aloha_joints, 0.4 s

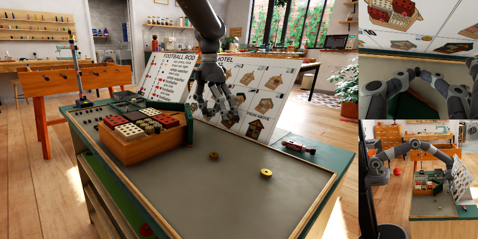R joints -10 64 -6 62 -15 64 82, 762 72 78, 0 -5 -100, -6 -100 5, 7, tips 0 -17 175, 30 96 176, 0 13 177, -30 96 175. Torso joints 768. Camera 186 -328 309, 67 65 -36, 69 -72 0
[-0.175, 1.110, -0.100, 1.085, -0.257, 1.118, 1.428, 0.05, 0.000, -0.017, 0.175, 0.030, 0.096, 0.176, 0.000, 0.013, 0.177, -0.030, 0.096, 0.175, 0.768]

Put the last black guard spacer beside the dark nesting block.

[-0.215, 0.930, -0.087, 1.263, -0.287, 1.117, 1.346, 0.00, 0.000, -0.009, 0.172, 0.030, 0.094, 0.176, 0.000, 0.001, 0.172, -0.030, 0.094, 0.176, 0.768]
